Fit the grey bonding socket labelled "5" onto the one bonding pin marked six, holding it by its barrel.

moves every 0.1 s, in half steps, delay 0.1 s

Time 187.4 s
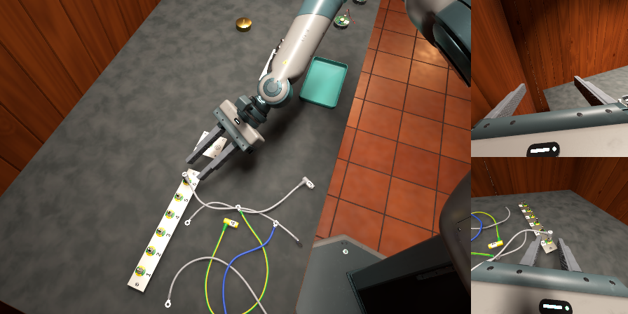C561 R472671338429552452444500583042e562584422 L444603233420514559559502580128e557652177

R531446520e578478503
R522458515501500501500e580502495
R515466511e583520489
R513470506e579528485
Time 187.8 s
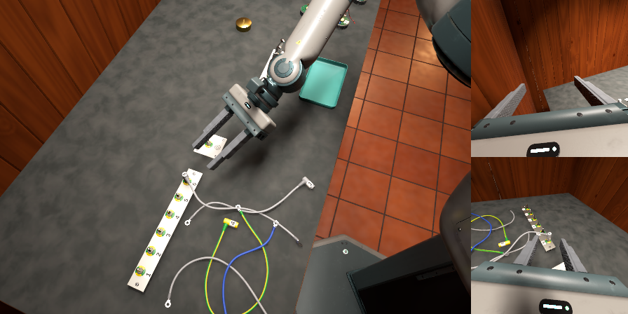C561 R477662341429552452444499583056e573578424 L444603233420514559559502580128e557652177

R513470504499500501514e573528482
R511472502e559524483
R507476501e545518487
Re526512492
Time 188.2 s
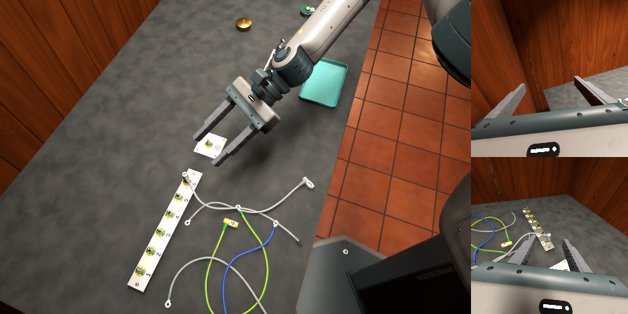C561 R479658343429552452444499583070e584581422 L444603233420514559559502580128e557652177

hold
R503496500
hold
hold
